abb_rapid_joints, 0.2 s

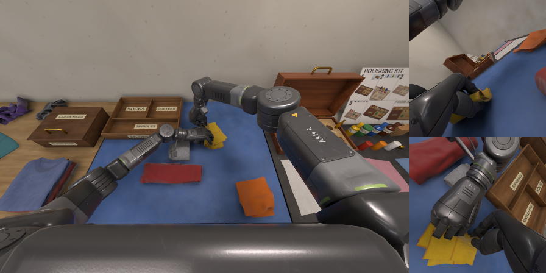R joints 81 -2 -104 44 101 -68 -51, 536 8 65, 5 -47 -88, -9 88 -47, 0, tips 14 35 124, 24 47 125, 5 49 126, -13 47 122, -28 49 109. L joints 34 25 -53 79 110 -44 -81, 447 -21 27, 10 -55 -83, -10 82 -56, 4, tips 14 -37 124, 21 -55 127, 4 -56 125, -13 -56 122, -29 -57 110. Torso joints 363. Base. Head 0 54. Camera 68 1 624, 58 0 -82, 0 -100 0
T_ROB_R: MoveAbsJ [81.4,-2.4,-104.2,43.7,101.0,-68.0,-51.4], vmax, fine, tool0;
T_ROB_R: g_MoveTo 0.0;
T_ROB_R: Set_thumb [14.2,34.8,124.4];
T_ROB_R: Set_index [23.7,47.2,124.7];
T_ROB_R: Set_middle [4.5,48.9,125.9];
T_ROB_R: Set_ring [-12.7,46.6,121.9];
T_ROB_R: Set_little [-27.9,49.3,109.3];
T_ROB_L: MoveAbsJ [33.5,25.5,-52.6,78.6,109.9,-43.7,-80.5], vmax, fine, tool0;
T_ROB_L: g_MoveTo 4.0;
T_ROB_L: Set_thumb [14.3,-36.5,124.5];
T_ROB_L: Set_index [20.5,-54.6,126.5];
T_ROB_L: Set_middle [4.3,-56.4,124.8];
T_ROB_L: Set_ring [-12.9,-56.3,122.0];
T_ROB_L: Set_little [-28.9,-57.4,110.2];
Set_torso [362.8];
Set_base [0.0,0.0,0.0];
Set_head [0.0,54.5];

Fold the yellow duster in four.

T_ROB_R: MoveAbsJ [80.5,-2.2,-101.8,43.8,98.6,-69.1,-51.3], vmax, fine, tool0;
T_ROB_R: Set_thumb [17.1,56.3,116.4];
T_ROB_R: Set_index [19.8,36.0,119.6];
T_ROB_R: Set_middle [4.7,42.6,122.5];
T_ROB_R: Set_ring [-12.7,46.6,122.0];
T_ROB_R: Set_little [-27.8,50.0,109.3];
T_ROB_L: MoveAbsJ [33.8,26.2,-53.0,79.4,110.4,-43.3,-80.2], vmax, fine, tool0;
T_ROB_L: g_MoveTo 28.6;
T_ROB_L: Set_thumb [15.3,-23.4,124.1];
T_ROB_L: Set_index [21.0,-70.5,125.8];
T_ROB_L: Set_middle [4.3,-67.9,124.9];
T_ROB_L: Set_ring [-12.3,-65.9,122.1];
T_ROB_L: Set_little [-28.4,-68.3,110.2];
Set_base [0.1,0.0,0.0];
